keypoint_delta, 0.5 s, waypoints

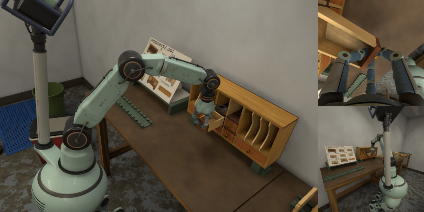R 256 763 962, 2 100 1, -80 3 -60, 11, tips 0 -14 146, 12 7 145, -12 6 146. Base. Camera 943, 3 57 82, 100 -6 0

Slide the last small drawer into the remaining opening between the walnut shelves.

R511499508491501494509501507t500517490i483487488m517485487 B500500500
